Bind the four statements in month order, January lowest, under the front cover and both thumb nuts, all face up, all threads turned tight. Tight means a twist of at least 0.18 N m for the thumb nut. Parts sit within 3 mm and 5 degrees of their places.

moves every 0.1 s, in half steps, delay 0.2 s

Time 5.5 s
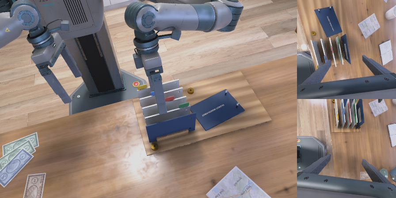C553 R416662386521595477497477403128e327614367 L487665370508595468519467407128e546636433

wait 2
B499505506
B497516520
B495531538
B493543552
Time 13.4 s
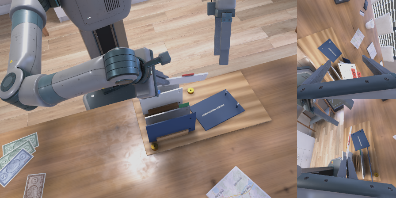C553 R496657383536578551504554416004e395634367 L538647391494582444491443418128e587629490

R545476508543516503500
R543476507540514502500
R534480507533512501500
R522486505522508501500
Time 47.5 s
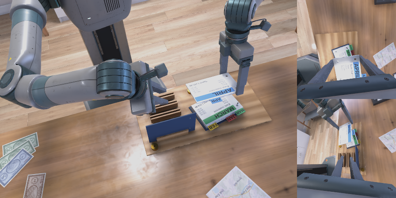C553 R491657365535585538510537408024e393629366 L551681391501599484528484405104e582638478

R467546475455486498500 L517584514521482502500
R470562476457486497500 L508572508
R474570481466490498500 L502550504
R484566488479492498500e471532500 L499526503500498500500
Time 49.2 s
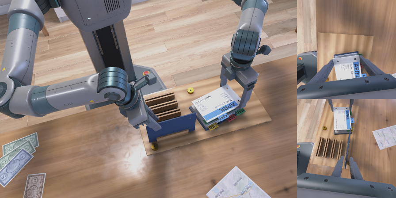C553 R484686359533594508523500403024e379642365 L555703394501600500543500410104e579647475

L498516501
L498512501
R498500501 L498508501
L498506501
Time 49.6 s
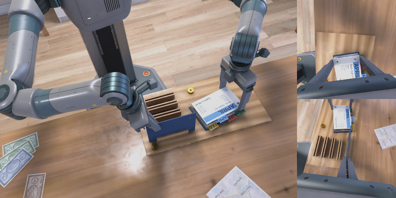C553 R484690359533594508523500403003e379644366 L555706394501600500543500410104e579649475

hold
hold
hold
L498498501500500500514
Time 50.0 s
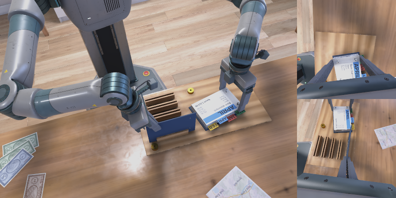C553 R484690359533594508523500403003e379644366 L555708394501600500543500410104e579649475

hold
hold
hold
R498498501 L498494501
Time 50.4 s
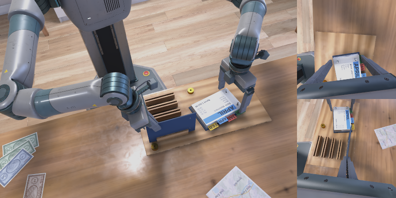C553 R484690359533594508523500403003e379644366 L555708394501600500543500410118e579649475

R498484501 L498480501
R498464501 L498460501497502499510
R499426503500502500500e508454494 L494426501493506499500
R501398506504502500500 L487396501488512497500e511456506
R512388517515506500500 L479380498479518496500e515450513
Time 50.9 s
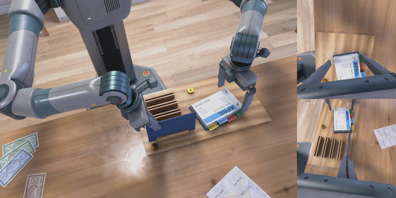C553 R484688358533594508523500403003e379643366 L555704394501600500542499409128e579648475

R521398528529508500500 L472380497472526495500e516454521
R531424536538512501500 L467390495468530497500e517462529
R536444541543514503500 L466394493465532496500
R537458543545516502500 L467398495465532496500
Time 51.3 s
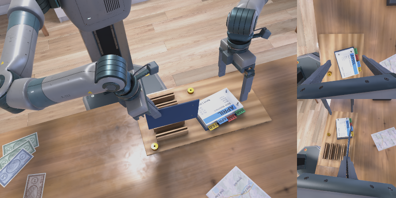C553 R487669362533593518518513403003e385632365 L552683393502599484530484406128e583639479

R537462543545516502500 L465398496464532494500
R538464542544516500500 L463398497464532494500
R538466542545514502500 L463396495464532494500
R538464542545514502500 L463398495465532496500
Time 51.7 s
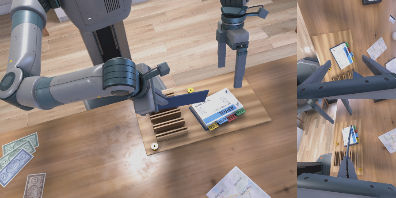C553 R494663369534586539509538408003e393632366 L546667392501593464511464407128e585634485

R538464542545514502500 L465404496468530497500
R538462540545516502500 L471422498474524496500
R538462540545516502500 L478442499481518497500
R537462538544516500500 L485466500488510499500
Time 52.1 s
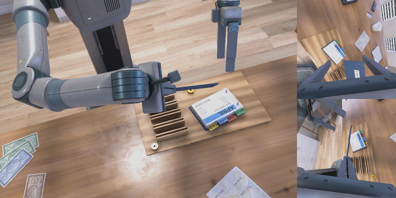C553 R500658375536575555502558418003e399634368 L541652391496586449496449414128e586632489

R536464537542514501500 L491480500494506501500
R528472529535510500500
R518478521524508500500
R508486514515506500500
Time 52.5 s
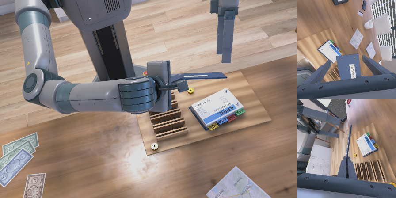C553 R506652381541560568495576435003e405638369 L539647391493582443490443418128e587630490

R503490507
hold
R499496503
hold
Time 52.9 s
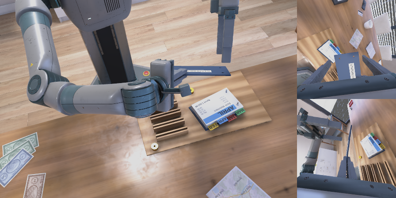C553 R509650383543554572493582443003e407640370 L539646391493582443490443418128e587630491

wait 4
R496498502
hold
hold
L496504495
L495514489
L493530479
L493540470
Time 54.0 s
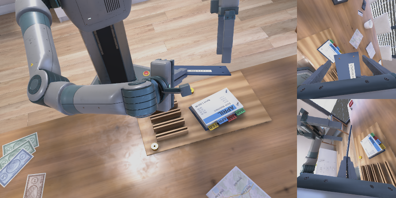C553 R509650383543554572493582443003e407640370 L539647391493582443490443418128e587630491

L494538472497500499500
L496528480
L495516489
L496506495
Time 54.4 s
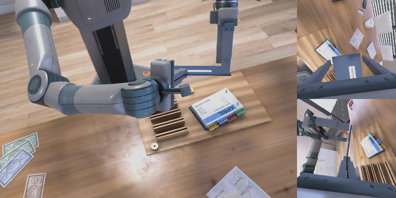C553 R509650383543554572493582443003e407640370 L539654386493582443490443419128e586635488

hold
L497500499
L498498501500500500460
L496498502500500500460
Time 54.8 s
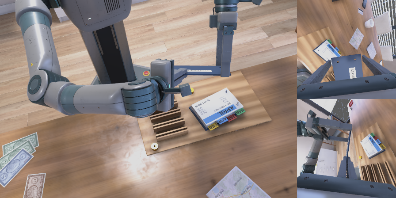C553 R509650383543554572493582443003e407640370 L539655385493582443490442419128e586635488

L496498502500500500460
L496498502500500500490
R496498502502500499521 L496498502500500500490
L496498502500500500490
hold
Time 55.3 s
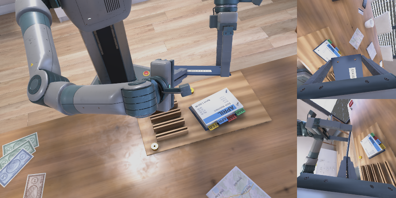C553 R509650383543554572493582443003e407640370 L539655385493582443490442419119e586635488

L498496501
R496496500
R489488490
R480478476497500499500 L498498501
R461468456493498499500e492462492 L502506504504496500500
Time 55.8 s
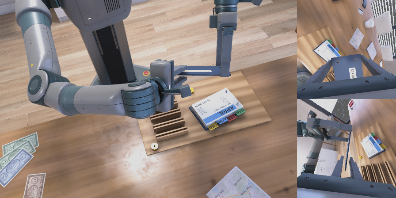C553 R509650383543554573493582443024e407640370 L539655385493582443490442419119e586635488

R444464444487494501500e488448492 L507518506510492502500
R430480450478490501500e473452488 L516536511519484503500e495498485
R425502470468484501476 L524552514526478504500
R425522489461482502500 L530562517531472506500
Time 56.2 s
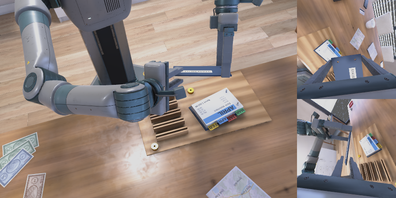C553 R504646377542556571494580441024e405635369 L539656385494583444492444418119e586635487

R427532498458480503500 L532566518533470505500
R430536500458480503500 L533568520536468506500
R430534500455480502500 L533568520537468505500
R430534500457480502500 L531568521537468505500
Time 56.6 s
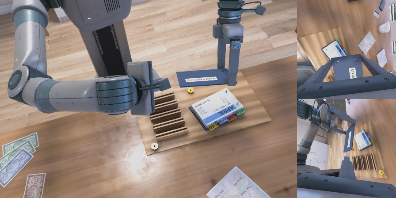C553 R492648373536570562499567426000e397631367 L544666387498591458506458409119e585636484

R429534499458480503500 L531568521535468504500
R430534500458478503500 L529568522535468504500
R432532500458478503500 L531572521533470505500
R432532500458478503500e446490496 L526580519530472504500
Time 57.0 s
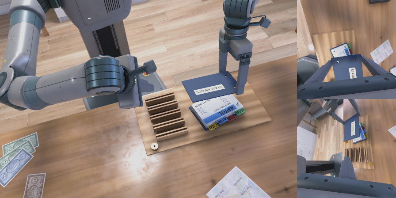C553 R481654373528584546507546412000e387631365 L550678391501598478524479405119e583638479

R431532498458480503500 L522588514525478502500e486530478
R431530498458480503500 L514582511516486502500
R432530500458480503500 L505562506
R432528500457480502500 L500536504
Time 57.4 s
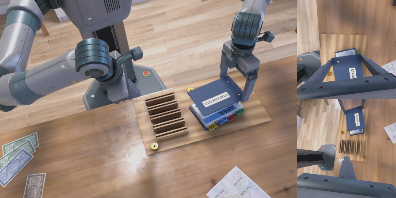C553 R470660372522594527518523404000e377629364 L555692394500600497540497408119e580642475

R434528499457480502500 L499516503
R433528497458480503500
R435528496460480503500
R436528498460480503500
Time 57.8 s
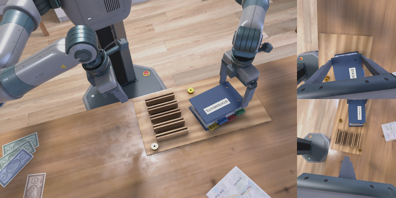C553 R457666372519598502530496405000e364628365 L556701394500600500542500409119e580645475

R440526498461480502500
R449518499467484504500
R462512499477488502500
R478506501487494501500
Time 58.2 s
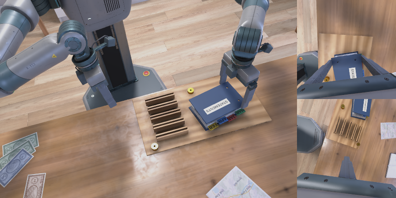C553 R448670371518597483540477411000e356629366 L556701394500600500542500409119e580645475

hold
R496500502498500501500
hold
hold
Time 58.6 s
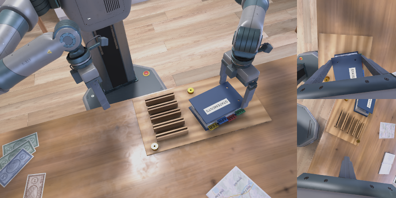C553 R443672371519595474545468416000e352630367 L556701394500600500542500409119e580645475

R499498503
hold
hold
R501500502
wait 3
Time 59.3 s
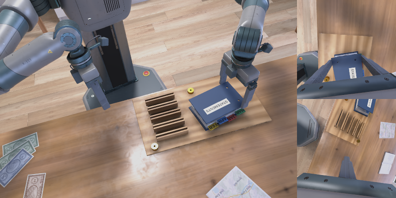C553 R443672371518595474545468416000e352630367 L556701394500600500542500409119e580645475

L496502502499498498500
L496506500501498497500
L496512500
L498514501
L498516501
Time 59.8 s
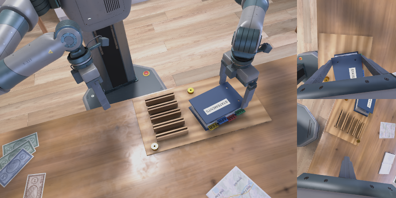C553 R444672371518595474545468416000e352630367 L556701394501600500543500410119e579646475

L499516503
L499514503
L499514503
L499518503
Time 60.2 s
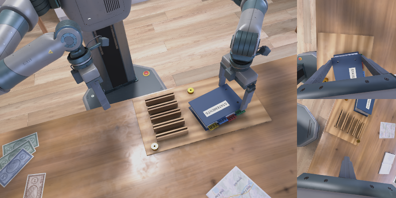C553 R444672371518595474545468416000e352630367 L556703394501600501543500410119e579647475

hold
hold
L499506503
L496492502
L480480494
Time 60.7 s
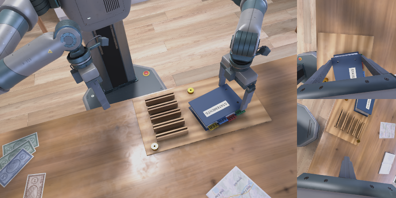C553 R443672371518595474544468416000e352630367 L556703394502600501543500410119e579647474

L463470486
L452470482
L454480481497502499500
L468492486
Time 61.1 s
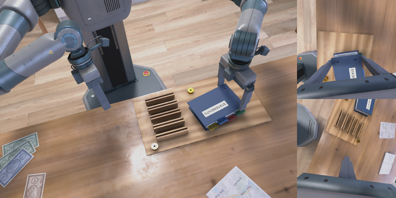C553 R444672371518595474545468416000e352630367 L552701392501600500543500410119e578646471

L482498493
L492498497500500500500
hold
hold
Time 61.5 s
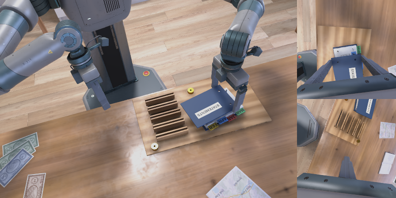C553 R443672371518595474545468416000e352630367 L547700390502600500542499409119e577646469

hold
hold
L513498510
L527498516498498501500
L544500524499498503500
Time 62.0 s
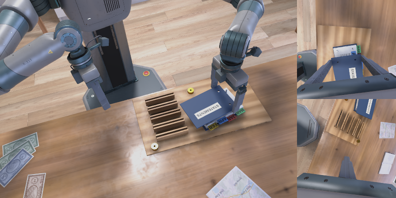C553 R444672371518595474545468416000e352630367 L547700390502600500542499409119e576646468

L552504527
L540508522
L523510512
R498498501 L507512506
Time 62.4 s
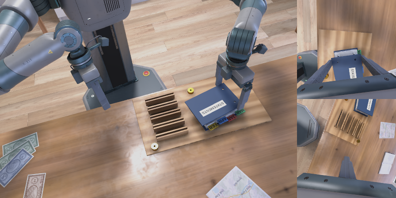C553 R444672371518595474545468416000e352630367 L553700393501600500543499410119e579646473

L501512502
L498514501
L498514501
L498514501
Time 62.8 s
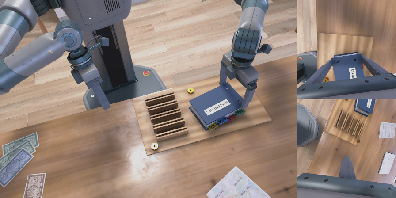C553 R444672371518595474545468416000e352630367 L556702394501600500543499410119e580647476

L498512501
L498508501
L498506501
hold
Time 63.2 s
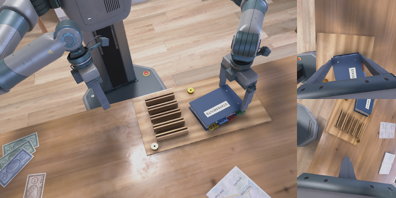C553 R444672371518595474545468416000e352630367 L556705394501600500543499410119e580648476

hold
hold
hold
L497498503498500501510
